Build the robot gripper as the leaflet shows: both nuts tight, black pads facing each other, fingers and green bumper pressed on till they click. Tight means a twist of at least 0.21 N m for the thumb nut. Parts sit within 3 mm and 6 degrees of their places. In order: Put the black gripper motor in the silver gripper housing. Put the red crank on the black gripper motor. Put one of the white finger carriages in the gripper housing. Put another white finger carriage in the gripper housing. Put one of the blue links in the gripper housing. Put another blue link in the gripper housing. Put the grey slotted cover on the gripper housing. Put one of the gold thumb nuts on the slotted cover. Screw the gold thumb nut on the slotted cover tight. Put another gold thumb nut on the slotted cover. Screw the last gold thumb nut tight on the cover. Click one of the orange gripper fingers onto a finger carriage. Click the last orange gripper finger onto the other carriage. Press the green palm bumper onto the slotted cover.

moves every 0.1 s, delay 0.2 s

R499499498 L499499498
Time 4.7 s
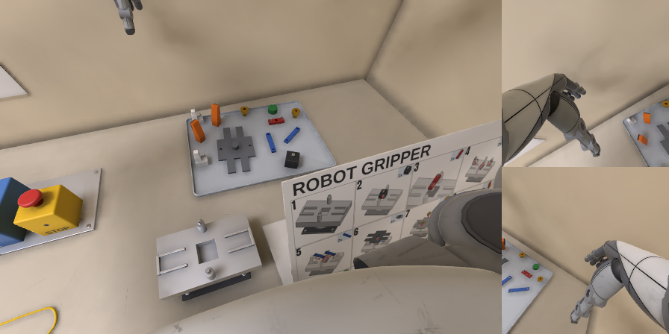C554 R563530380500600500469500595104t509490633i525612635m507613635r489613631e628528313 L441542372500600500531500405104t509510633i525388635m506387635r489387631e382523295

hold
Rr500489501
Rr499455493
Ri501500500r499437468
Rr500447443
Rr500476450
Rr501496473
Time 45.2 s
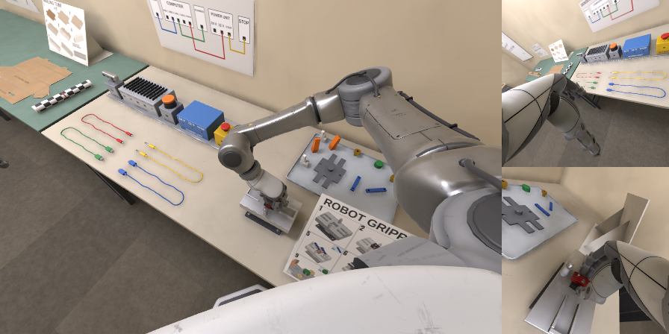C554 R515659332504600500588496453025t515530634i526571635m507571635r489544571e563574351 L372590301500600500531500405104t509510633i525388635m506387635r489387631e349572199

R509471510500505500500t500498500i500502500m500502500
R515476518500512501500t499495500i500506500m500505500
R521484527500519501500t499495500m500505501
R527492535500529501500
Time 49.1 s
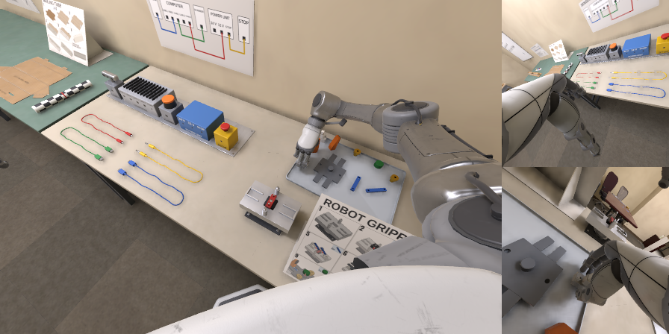C554 R554676385500600500446499416030t515528634i526575635m507574636r489544571e588587339 L372590301500600500531500405104t509510633i525388635m506387635r489387631e349572199

Rt500500499i499500500m500498499
Rt501515495i499493498m500492496r500500499
Rt503531488i498486495m499485493r500500497
Rt505540482i498480493m499481491
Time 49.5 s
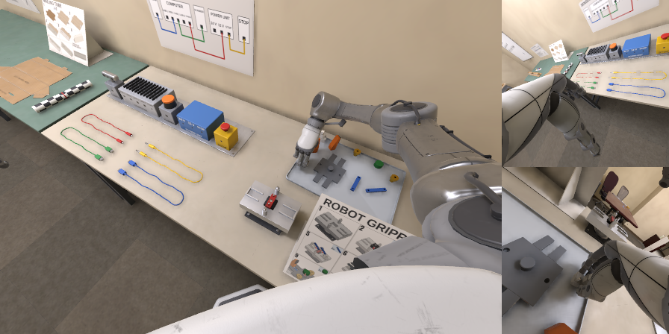C554 R554676385500600500446500416022t515531634i525570635m507569636r489544571e588587339 L372590301500600500531500405104t509510633i525388635m506387635r489387631e349572199

Rt505538482r500500497
Rt505539482i497480493m499480491r500500497
Rt504538482r500500497
Rt504538482r500500497
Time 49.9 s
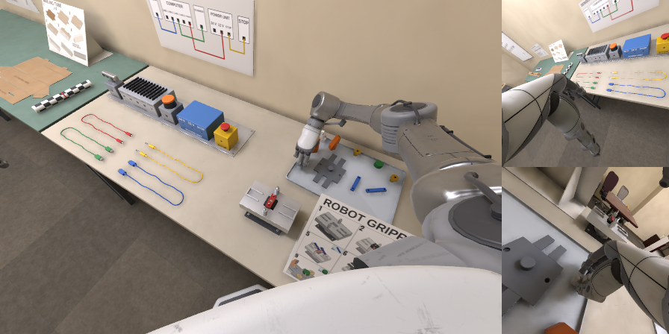C554 R553676385500600500446500416018t516534634i527568635m508568635r489544568e588587339 L372590301500600500531500405104t509510633i525388635m506387635r489387631e349572199

R500497499t504535484i497482493m497481491r500501497
R500490498t504534485i497483494m497482492r500501497
R497481496t504533486i497484494r500501497
R488475488t504532486m499483492r500501498
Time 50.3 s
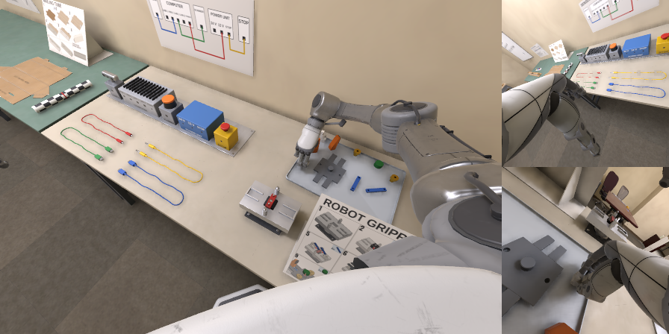C554 R553676385500600500446500416018t516534634i526568635m507568635r489544563e589586339 L372590301500600500531500405104t509510633i525388635m506387635r489387631e349572199

R478472480t503532486
R466472469500499500500t503532487r500502499
R456473462t503532487m499484493
R451476457499499501500t503532487e504486502
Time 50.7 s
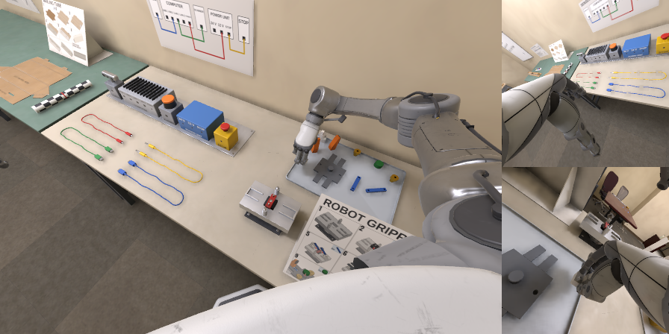C554 R547666380500600501446501416018t516534634i526568635m507568635r489545561e597578338 L372590301500600500531500405104t509510633i525388635m506387635r489387631e348572199

R449478455499499501500t503532487e497490505
R448481455499498501500t503531487
R448485455t503531487
R451488457499499501500t503531487
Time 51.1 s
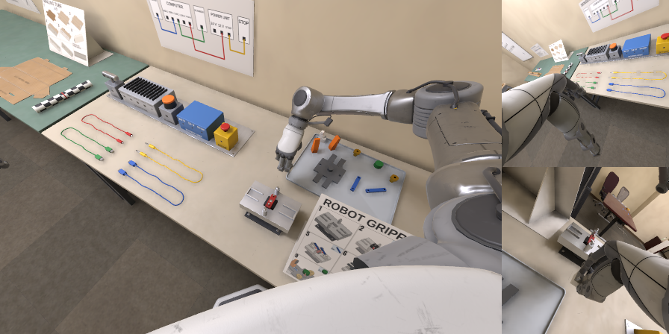C554 R526656362501600501448501415018t516534634i526568635m507568635r489547560e598573340 L372590301500600500531500405104t509510633i525388635m506387635r489387631e349572199

R455491460499499501500t503531487
R464497467t503532487
R473503476t503532487
R485509485t503532487
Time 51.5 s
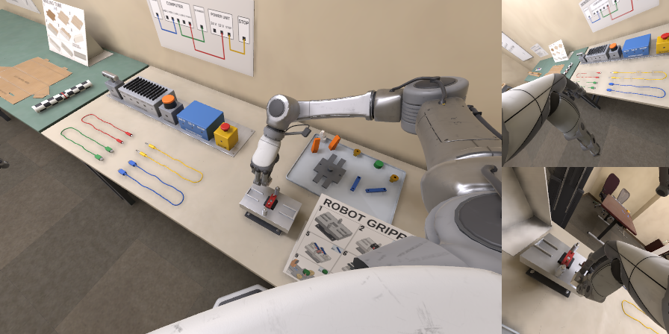C554 R507652345500600501449501414018t516534634i526568635m507568635r489547560e590574343 L372590301500600500531500405104t509510633i525388635m506387635r489387631e349572199

R493511493t503531487
R499509498t503531487
R500504499t503532487
R501501499t503532487
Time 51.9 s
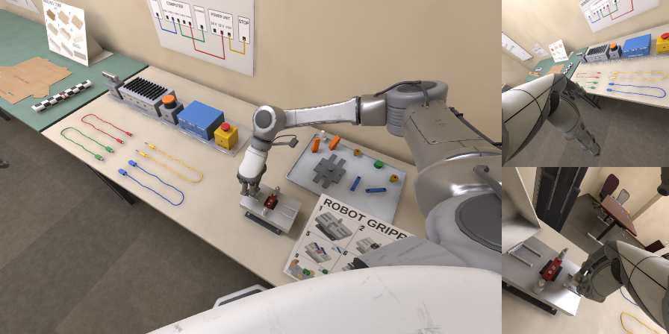C554 R501656340500600500449500414018t516534634i526568635m507568635r489547560e587578343 L372590301500600500531500405104t509510633i525388635m506387635r489387631e349572199

Rt503531487
Rt503531487
Rt503531487
Rt503531487
Rt503531487
Rt503531487
R502499500t503531487
Rt503531487
Rt503531487
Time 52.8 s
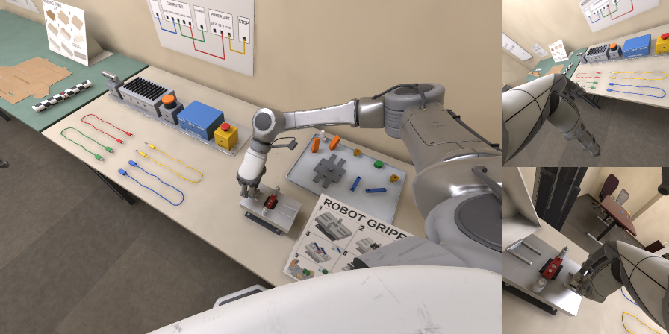C554 R501657340500600500449500414018t516534634i526568635m507568635r489547560e587578343 L372590301500600500531500405104t509510633i525388635m506387635r489387631e349572199

Rt503531487
Rt503531487
R500500499500499500500t502531487
R499501500499497501500t502531487
R499502500t502531487
R501504500499499500500t502531487
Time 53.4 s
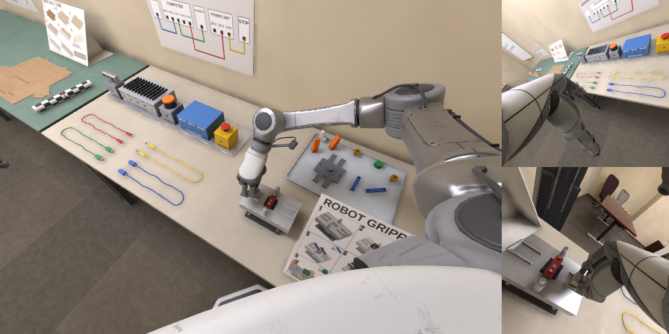C554 R501657340500600500450500413018t516534634i526568635m507568635r489547560e586578343 L372590301500600500531500405104t509510633i525388635m506387635r489387631e349572199

R501505499t502531487
R501505499t502531487
R501505499t502531487
Rt502531487
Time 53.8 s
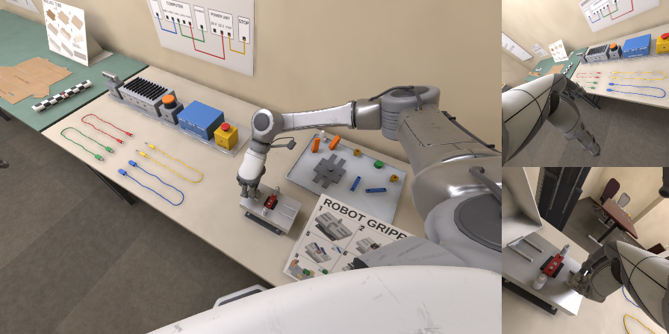C554 R500659340499600498452498412018t516534634i526568635m507568635r489547560e585580343 L372590301500600500531500405104t509510633i525388635m506387635r489387631e349572199

Rt502531487
Rt502532487
Rt502532486
Rt501522493i498489497m499489496
Rt500505499i500497499m500497499
Rt500499500i500501500m500501500
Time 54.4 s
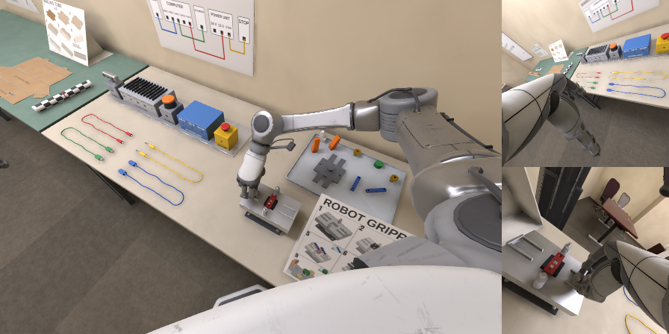C554 R500660340499600498452498412018t516534634i526568635m507568635r489547560e585580343 L372590301500600500531500405104t509510633i525388635m506387635r489387631e349572199

hold
Rt500500499i500501500m500501500
Ri500501500m500502500
Rt500498500i500504500m500505501
Rt499496500i500505500m500506501r500498504
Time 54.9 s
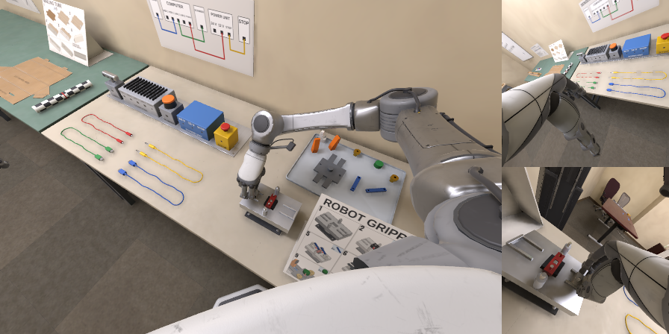C554 R500660340499600499452498412022t515531634i526570635m507569635r489547560e585580343 L372590301500600500531500405104t509510633i525388635m506387635r489387631e349572199

Rm500507501r500497507
Rt500498500i500501500m500504500r500497507
Rm500500499r500499506
Ri500499500m500498500r500500504
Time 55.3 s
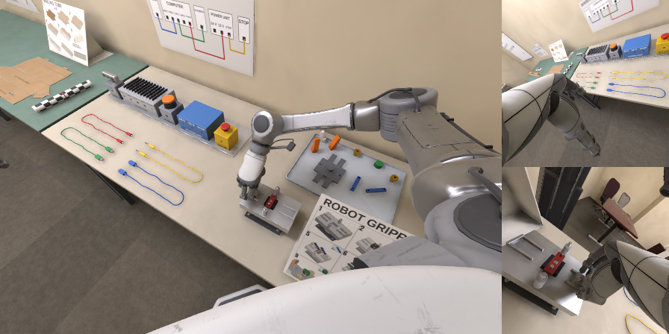C554 R500660340499600499452498412032t515527634i526575635m507575636r489544566e585580343 L372590301500600500531500405104t509510633i525388635m506387635r489387631e349572199

Rr500500503
hold
hold
hold
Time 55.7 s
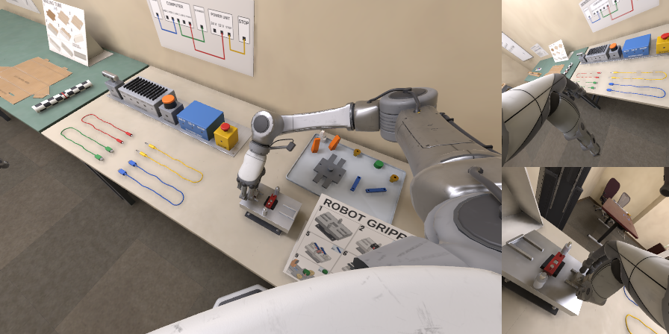C554 R500660340500600499452499412031t515527634i526574635m507574636r489544571e585580343 L372590301500600500531500405104t509510633i525388635m506387635r489387631e349572199

R501496499
R501489499
R502479500
R506467502500502500500
R513461505500506500500t500501500i500499500m500499500
R524465509500512500500t500503500i500498500m500497499
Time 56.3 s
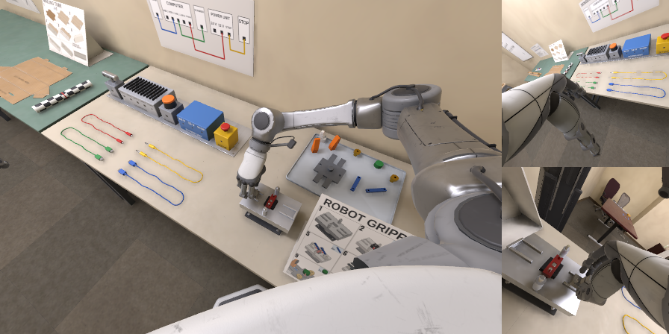C554 R501654340499600499452499413030t515527634i526574635m507574636r489544571e588575344 L372590301500600500531500405104t509510633i525388635m506387635r489387631e349572199

R536473514500520500500t500499500i499500500m500499500
R549484520500531500500t500500501i500501500m500501500
R556492523500540501500i500501500m500501500
R556498523500544501500t500501500
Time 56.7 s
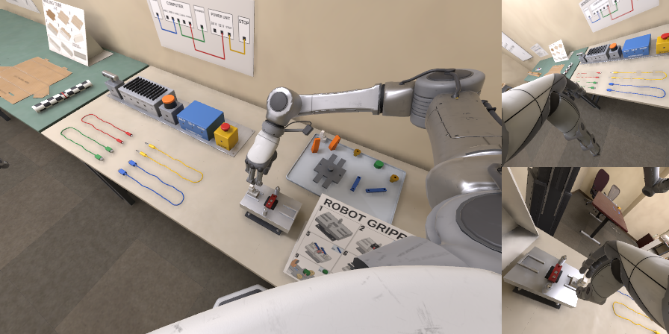C554 R512641345499600500433499426028t515528634i525573635m507572635r489544571e606565337 L372590301500600500531500405104t509510633i525388635m506387635r489387631e349572199

R552501522500545500500i500499500
R548502523500545500500
R544502523500545500500
R541503525500545500500
